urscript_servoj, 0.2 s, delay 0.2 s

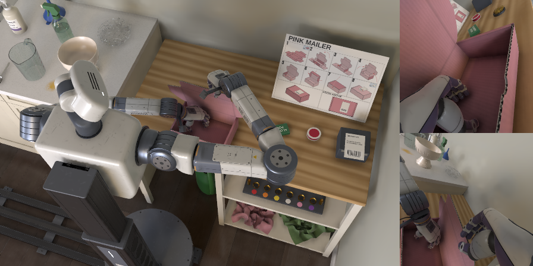R joints -14 92 17 130 92 -47 4, 433 -275 1106, 8 10 -99, 79 61 12, 10, tips 15 34 125, 21 57 125, 4 61 125, -12 60 122, -28 62 110. L joints 47 2 -85 83 27 -56 34, 440 -185 817, 0 0 -100, -61 79 0, 52, tips 15 -14 124, 21 -81 125, 4 -81 125, -12 -81 121, -27 -83 109. Torso joints 769. Base. Camera -503 -559 2399, 49 19 -85, 26 -96 -7
servoj([-0.2503, 1.5980, 0.2900, 2.2709, 1.6091, -0.8137, 0.0658]) # right
rq_move(229) # right
set_thumb([0.015, 0.034, 0.125]) # right
set_index([0.021, 0.057, 0.125]) # right
set_middle([0.004, 0.061, 0.125]) # right
set_ring([-0.012, 0.060, 0.122]) # right
set_little([-0.028, 0.062, 0.110]) # right
servoj([0.8125, 0.0373, -1.4760, 1.4516, 0.4702, -0.9694, 0.5861]) # left
rq_move(117) # left
set_thumb([0.015, -0.014, 0.124]) # left
set_index([0.021, -0.081, 0.125]) # left
set_middle([0.004, -0.081, 0.125]) # left
set_ring([-0.012, -0.081, 0.121]) # left
set_little([-0.027, -0.083, 0.109]) # left
set_torso([0.769])
set_base([0.000, 0.000, 0.0000])

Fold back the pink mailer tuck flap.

servoj([-0.4031, 1.1329, 0.4314, 2.4232, 1.2386, -0.9052, -0.0588]) # right
rq_move(225) # right
set_index([0.021, 0.063, 0.126]) # right
set_middle([0.004, 0.059, 0.125]) # right
servoj([0.8030, 0.0314, -1.4835, 1.4213, 0.4697, -0.9519, 0.5810]) # left
rq_move(158) # left
set_thumb([0.017, -0.019, 0.124]) # left
set_index([0.021, -0.079, 0.125]) # left
set_middle([0.005, -0.082, 0.126]) # left
set_ring([-0.013, -0.081, 0.121]) # left
set_little([-0.028, -0.083, 0.109]) # left
set_torso([0.768])
set_base([0.000, 0.000, 0.0002])
